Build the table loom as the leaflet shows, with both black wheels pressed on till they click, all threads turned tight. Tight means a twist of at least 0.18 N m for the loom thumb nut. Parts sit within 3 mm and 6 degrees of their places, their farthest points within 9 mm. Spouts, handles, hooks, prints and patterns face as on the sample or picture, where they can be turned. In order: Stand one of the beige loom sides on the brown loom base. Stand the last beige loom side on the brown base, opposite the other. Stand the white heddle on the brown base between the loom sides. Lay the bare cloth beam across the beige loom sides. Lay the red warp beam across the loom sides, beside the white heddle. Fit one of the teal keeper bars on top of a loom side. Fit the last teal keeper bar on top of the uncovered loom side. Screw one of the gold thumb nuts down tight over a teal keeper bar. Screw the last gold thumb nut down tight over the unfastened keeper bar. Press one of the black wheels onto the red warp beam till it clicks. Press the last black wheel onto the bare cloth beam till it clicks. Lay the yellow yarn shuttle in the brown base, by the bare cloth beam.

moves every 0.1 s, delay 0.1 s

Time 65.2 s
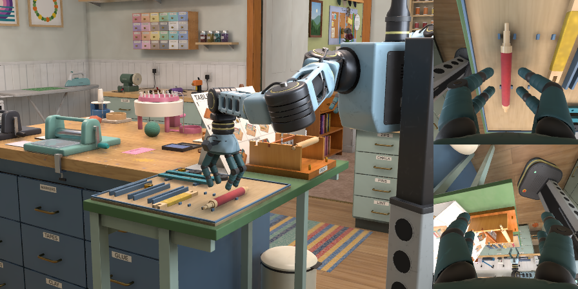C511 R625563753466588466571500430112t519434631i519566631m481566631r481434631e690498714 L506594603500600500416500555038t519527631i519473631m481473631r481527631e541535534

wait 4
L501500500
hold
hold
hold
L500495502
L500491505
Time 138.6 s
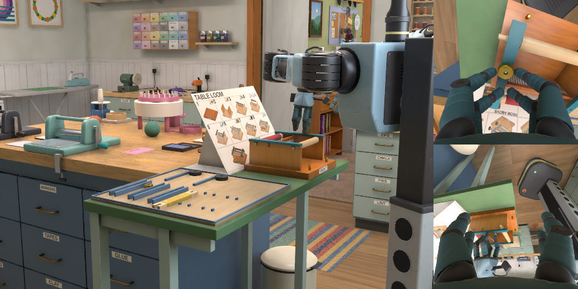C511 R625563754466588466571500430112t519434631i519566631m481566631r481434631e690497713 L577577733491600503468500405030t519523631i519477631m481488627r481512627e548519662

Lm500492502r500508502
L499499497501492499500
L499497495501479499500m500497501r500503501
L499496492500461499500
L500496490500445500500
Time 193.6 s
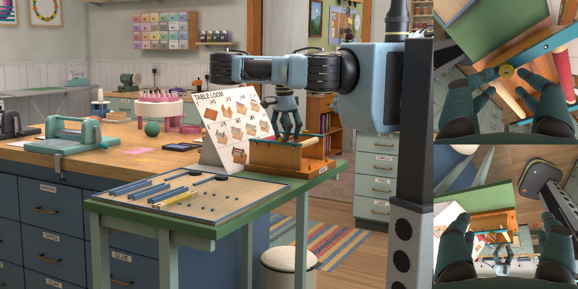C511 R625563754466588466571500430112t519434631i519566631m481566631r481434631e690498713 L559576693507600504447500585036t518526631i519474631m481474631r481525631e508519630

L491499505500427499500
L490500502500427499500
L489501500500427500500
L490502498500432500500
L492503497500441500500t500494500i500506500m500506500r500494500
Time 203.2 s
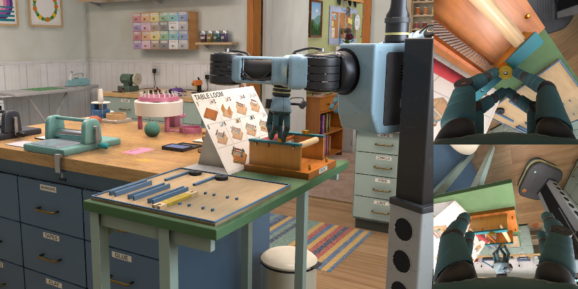C511 R625563754466588466571500430112t519434631i519566631m481566631r481434631e690498713 L551578690491600499517500401017t519516630i519483631m481495626r481505627e508519631

L500499499500505500500i503537477
L500499500500506500500i503537477
L500499500500506500500i503537477
Li503537477
Li503537477
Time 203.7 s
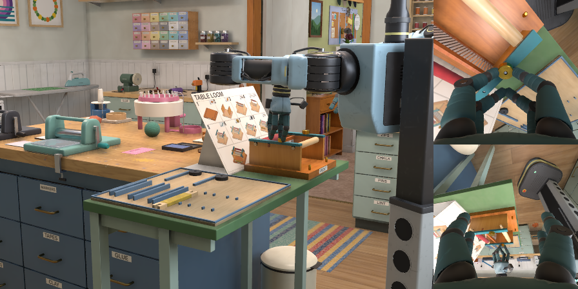C511 R625563754466588466571500430112t519434631i519566631m481566631r481434631e690498713 L550578691491600499510500400017t519516630i519483631m481495626r481505627e508519631

Li503537477
Li504537476
Li504537476
Li504537476
R502495499 L500500498500497500500t499488496i502521491m500512494r500488494
R505488500 L500500497500489500500t500499500i500499500m500501500r500501500
R510478499 L501499496500485500500t500502500i500498500m500498500r500502500
R515468494 L501500496501485500500t500504500i500496500m500496500r500504500
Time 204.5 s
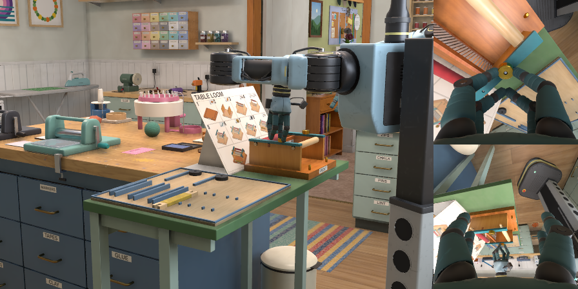C511 R626561754466588466571500430112t519434631i519566631m481566631r481434631e690497713 L551578690491600498516500401020t519517631i519481631m481494627r481506627e508519631

R519463488 L500500497501489500500t500510500i500491500m500486502r500513502
R520462483 Lt499511500i500490500m500484503r500516503
R519466481 L499496497500497500500t499506500i500494500m500485503r500515503
R515473483 L498490496500498500500i500498500m500490502r500510502
R510481488 L492488490501495499500r500506501
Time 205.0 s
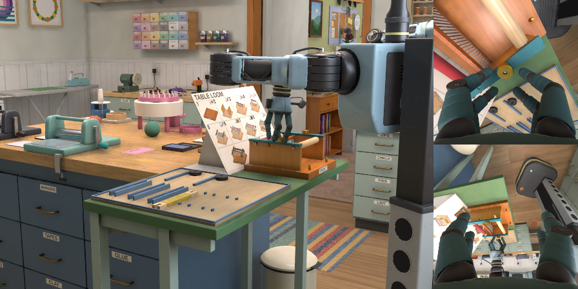C511 R634546748466588466571501429112t519434631i519566631m481566631r481434631e701492707 L550576689491600498529500404040t519528631i519472631m481476630r481523630e508519630

R505490493 L483489481501491499500m500496501r500504501
L472494470501486499500
L463498461502481499500
L458501455502478498500
R500499497 L456502452502477498500
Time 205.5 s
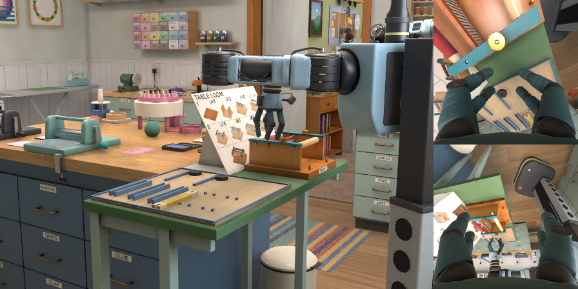C511 R635543747466588466571500430112t519434631i519566631m481566631r481434631e702491706 L539574678493600499549502413040t519528631i519472631m481473631r481527631e501519613

L455502451501477498500
L454503450501477498500
L454503450501477498500
L454503450500477498500
L455503451500477498500
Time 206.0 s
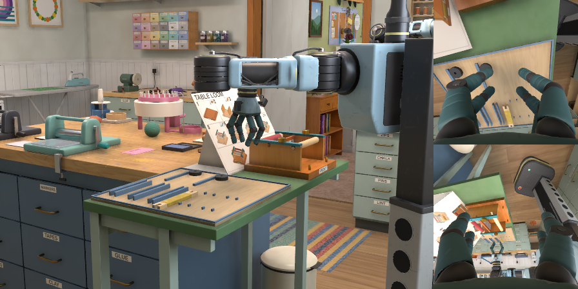C511 R635543747466588466571500430112t519434631i519566631m481566631r481434631e702491706 L521575659497600500573502431040t519528631i519472631m481473631r481527631e499520589

L457503454500475498500
L462503458500477498500
L467502463500482499500
L473501470500488500500
L479501477500493500500
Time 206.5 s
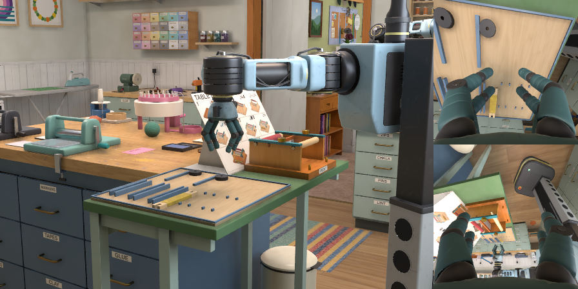C511 R635543747466588466571500430112t519434631i519566631m481566631r481434631e702491706 L504576642500600500590500457040t519528631i519472631m481473631r481527631e506520566

L486500485500496500500
L493500491
hold
hold
hold
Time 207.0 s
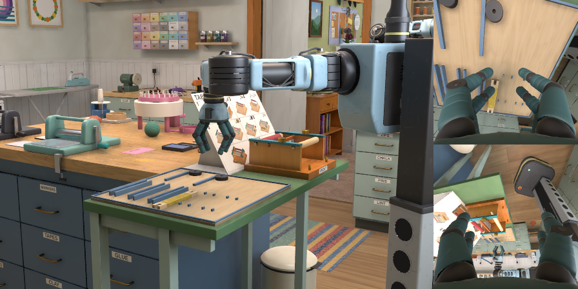C511 R635543747466588466571500430112t519434631i519566631m481566631r481434631e702491706 L500577637500600500592500462040t519528631i519472631m481473631r481527631e509520560

hold
hold
L501500500
hold
L501500500
L501500500
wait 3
B501500503
B503501512
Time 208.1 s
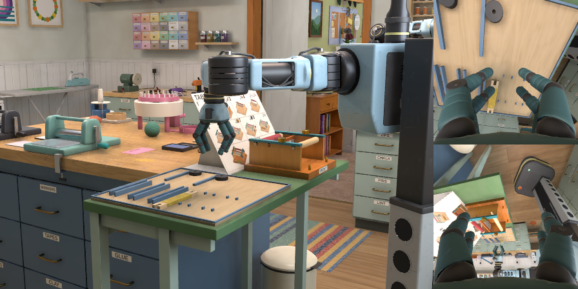C511 R635543747466588466571500430112t519434631i519566631m481566631r481434631e702491706 L500577637500600500592500462040t519528631i519472631m481473631r481527631e509520561

B506503526
B510504539
B513505550
B516507560
B517508567
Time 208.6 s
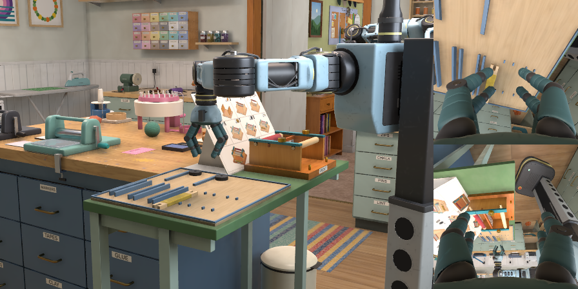C511 R612543750471588461580500440112t519434631i519566631m481566631r481434631e687491716 L493577623500600500597500475040t519528631i519472631m481473631r481527631e511520550

B518508572
B518508574
B519509574
R501499499 B518508571
B516507565
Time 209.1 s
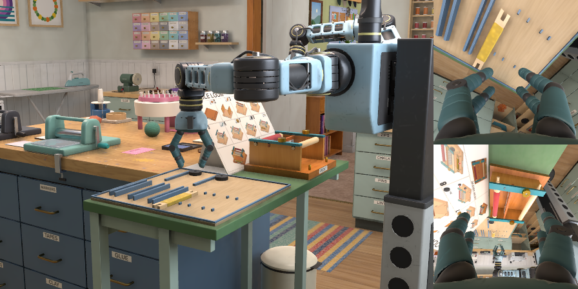C511 R565543746483588455593500464112t519434631i519566631m481566631r481434631e647491734 L485577591500600500600500502040t519528631i519472631m481473631r481527631e522520527

B514506557
B512506548
B509504536
B506502523
B503501510
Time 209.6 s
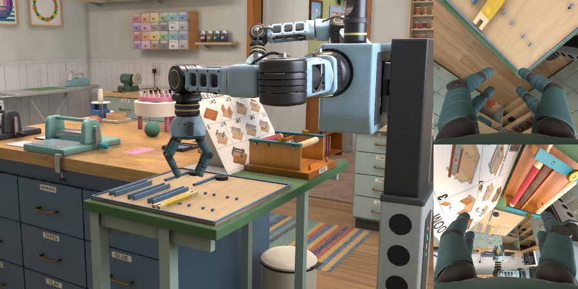C511 R534543736492588453598500482112t519434631i519566631m481566631r481434631e614491740 L484577569500600501598500521040t519528631i519472631m481473631r481527631e535520511

hold
hold
hold
hold
hold
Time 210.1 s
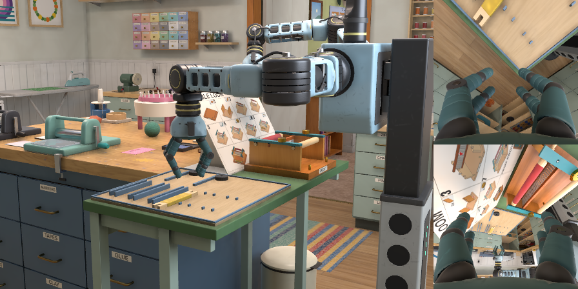C511 R533543736492588453599500483112t519434631i519566631m481566631r481434631e611491740 L485577568500600500598500521040t519528631i519472631m481473631r481527631e536520510

R501499500
R504498503500502500500
R508496508501505500500
R512494515501508499500
R517492521502512498500
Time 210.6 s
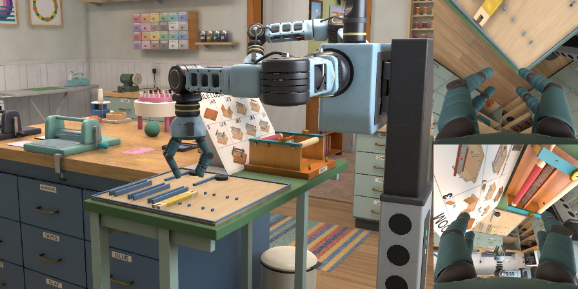C511 R535542738490588453598500478112t519434631i519566631m481566631r481434631e613491740 L484577568500600500598500521040t519528631i519472631m481473631r481527631e535520510

R523491527502517498500e523499500
R529489531501521498500e530500500
R534490534500524498500e535503500
R539492534498527497500e538508500
R541497533495529497500e539514500
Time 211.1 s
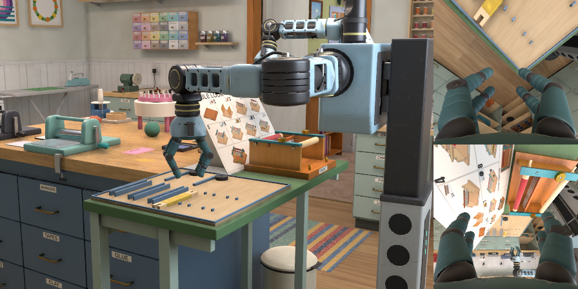C511 R545538750480589458588498453112t519434631i519566631m481566631r481434631e623492740 L485577568500600501598500521040t519528631i519472631m481473631r481527631e535520510

R540502529493530497500e539521500
R537508523490530497500e536530501
R531514515487528496500e531535501
R522519506484526496500e524541502
R510523496482523495500e515545503
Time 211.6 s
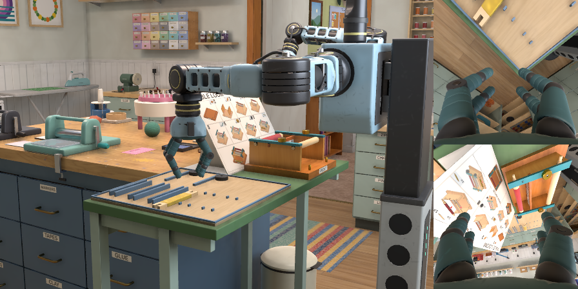C511 R560542761464583457557483420112t519434631i519566631m481566631r481434631e642506741 L485577568500600500598500521040t519528631i519472631m481473631r481527631e535520511

R496525485481519495500e504547506
R482523475481515494500e493549507
R469519465482510493500e480548508
R459512456484506492500e468541509
R451503448488501491500e457532509
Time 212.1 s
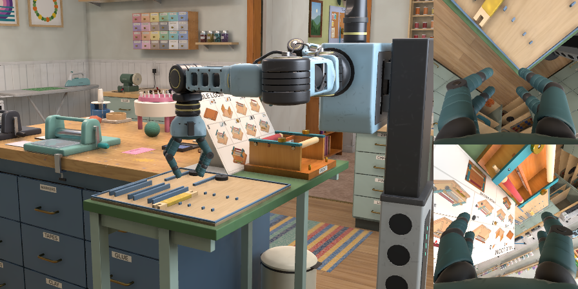C511 R554550752460574446537459417112t519434631i519566631m481566631r481434631e642522743 L485577568500600500598500521040t519528631i519472631m481473631r481527631e535519511

R447494442493498490500e449522508
R447486439498497490500e443510507
R450480437503496489500e442500504
R456475437508496490500e441487502
R462473439513497491500e444477499
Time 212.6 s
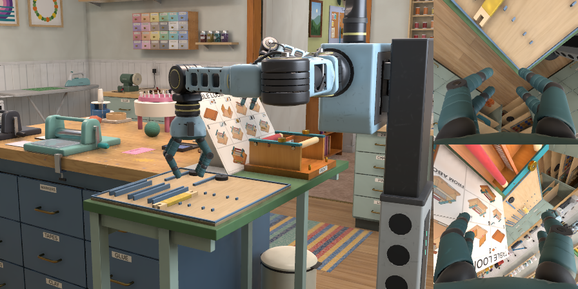C511 R532547728474576440532448421112t519434631i519566631m481566631r481434631e620531746 L484577568500600500598500521040t519528631i519472631m481473631r481527631e535520511

R469473443516498492500e447472495
R476474449518500493500e453466492 Le499498500
R482476456519501494500e461464490
R486479463520503496500e467461488
R490482470519504498500e472465487
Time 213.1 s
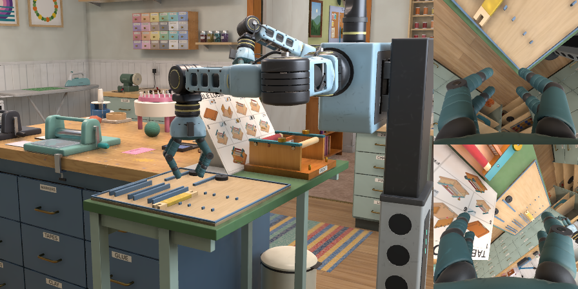C511 R520536704486592463527468409112t519434631i519566631m481566631r481434631e596516743 L484577568500600500598500521040t519528631i519472631m481473631r481527631e535519510

R493484477518504499500e479467487
R496487483515504500500e484471488
R497490488512504500500e489476490
R499492492509503501500e492483492
R500495495506502501500e496489495
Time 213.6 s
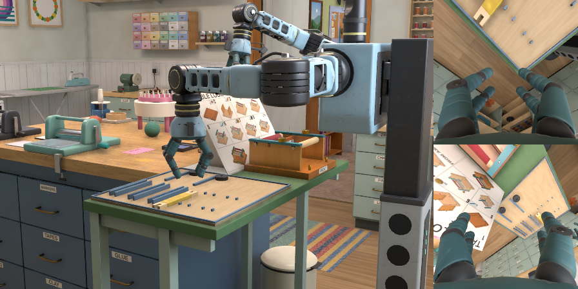C511 R517531697486598484522487403112t519434631i519566631m481566631r481434631e590505739 L484577568500600500598500521040t519528631i519472631m481473631r481527631e535520510

hold
hold
hold
R498506499500501499500t500506500i500494500m500494500r500506500
R493513497500504498500t500512500i500488500m500488500r500512500
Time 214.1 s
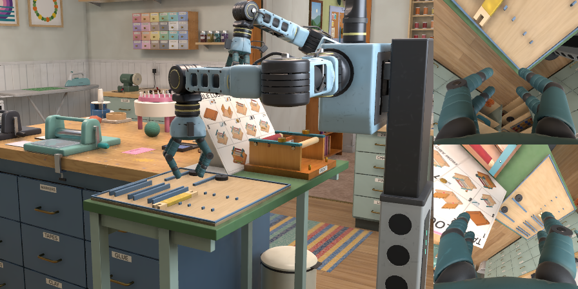C511 R517531697485598488520491402112t519434631i519566631m481566631r481434631e589502738 L484577568500600500598500521040t519528631i519472631m481473631r481527631e535520510

R484520494501512496500t500512500
R474525490502521494500t500511500i500489500m500489500r500511500
R463531485504528492500t500511500i500489500m500489500r500511500
R454536482505532491500t500511500i500489500m500489500r500511500
R449539479506535491500t500511500i500489500m500489500r500511500
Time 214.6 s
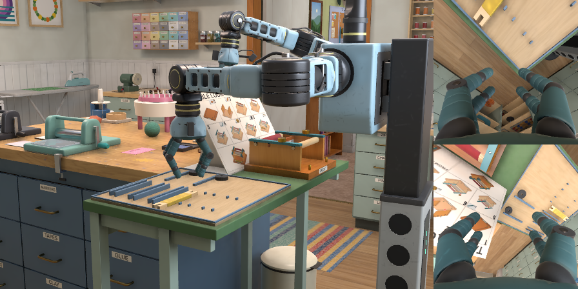C511 R506541693491599493495493400080t519453631i519549632m481549632r481451632e580503733 L485577568500600500598500521040t519528631i519472631m481473631r481527631e535520510

R448541478506535492500t500511500i500489500m500489500r500511500
R455548481507532494500t500511500i500489500m500489500r500511500
R466556485506526496500t500512500i500489500m500489500r500511500
R478563491505517498500t500505500i500489500m500489500r500511500
R488567495503510500500t500506499i500495499m500495499r500505499
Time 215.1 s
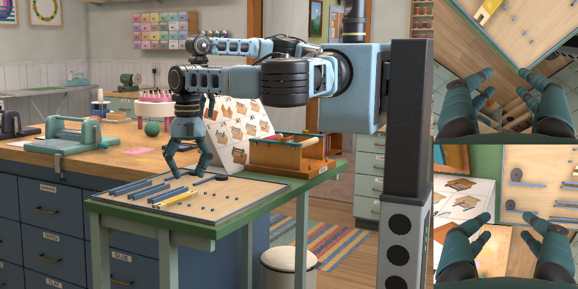C511 R487561685503600504451505413047t519470632i519534632m481534632r481466632e559508712 L484577568500600500598500521040t519528631i519472631m481473631r481527631e536520510

R495566498i500494499m500494499r500506499
R499563500500502501500t500511497i500486496m500486496r500514496
R500554500t500501500i500497500m500497500r500503500
R501545500t500510498i500484496m500484496r500516496
R502533500t500496502i500504502m500504502r500496502
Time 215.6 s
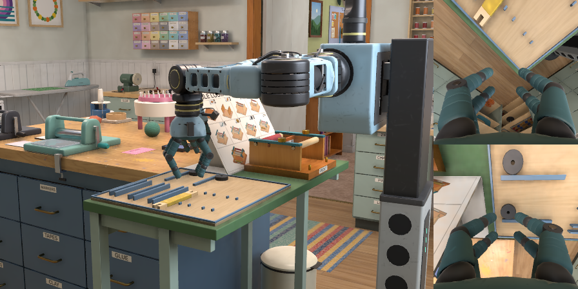C511 R484587685504600505446506416029t519477630i519522630m481522630r481478630e555521706 L484577568500600500598500521040t519528631i519472631m481473631r481527631e536520510

R502523500t500496501
Ri500508502m500508502r500492502
R502505500
hold
hold
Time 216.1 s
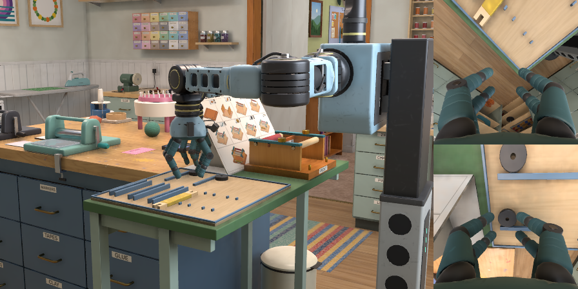C511 R484595684503600505446506416035t519474631i519526631m481526631r481474631e555526705 L484577568500600500598500521040t519528631i519472631m481473631r481527631e536520510

hold
Rt500498500i500502500m500502500r500498500
R501502500501501500500
R501504500t500499500
R502506500
R502506500
R502506500
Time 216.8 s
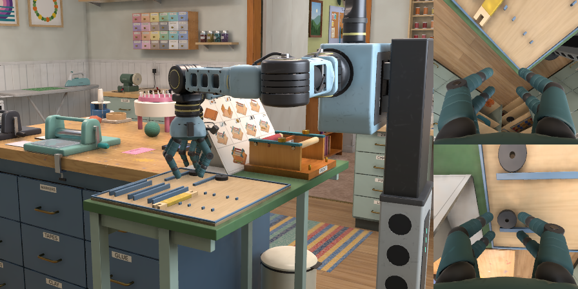C511 R484597684504600506445507417039t519472631i519527631m481527631r481473631e555527704 L484577568500600501598500521040t519528631i519472631m481473631r481527631e536520510

R502507500
R502507500
R502507500
R501506501
R501506501
